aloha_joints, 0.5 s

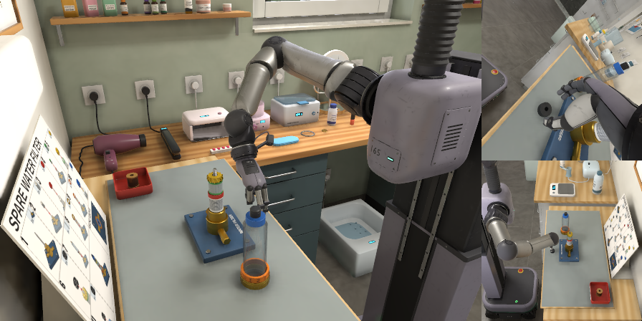R joints 133 67 29 126 -55 -39 -58, 361 -132 63, 0 0 -100, 7 100 0, 48, tips 13 9 105, 20 70 105, 6 70 105, -8 34 55. Torso joints 790. Base. Camera 652 501 533, -33 -83 -45, -93 37 -1
[2.313, 1.176, 0.504, 2.200, -0.966, -0.673, -1.014, 0.60, 0.013, 0.009, 0.105, 0.020, 0.070, 0.105, 0.006, 0.070, 0.105, -0.008, 0.034, 0.055, 0.790, 0.000, 0.000, 0.000]

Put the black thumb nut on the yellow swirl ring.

[2.168, 1.135, 0.516, 2.148, -0.946, -0.577, -1.102, 0.61, 0.013, 0.009, 0.105, 0.020, 0.070, 0.105, 0.006, 0.070, 0.105, -0.008, 0.034, 0.055, 0.790, 0.000, 0.000, 0.000]
